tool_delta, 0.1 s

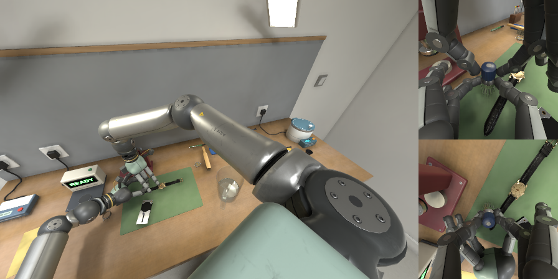R -327 597 390, -1 100 0, 81 0 -59, 24, tips 0 -21 145, 23 88 141, 0 20 146, -23 87 142. L -330 631 385, 50 40 77, 82 6 -56, 20, tips 0 19 145, 23 -78 145, 0 -18 146, -23 -78 145. Base. Head -39 41. Camera 667, 0 66 75, 100 0 0

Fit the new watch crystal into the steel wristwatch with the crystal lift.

R500500500501500466510t500494500i500508494m500505500r500511493 L500500500500500500485t500477490i500500500m500537478r500500500 B500500500
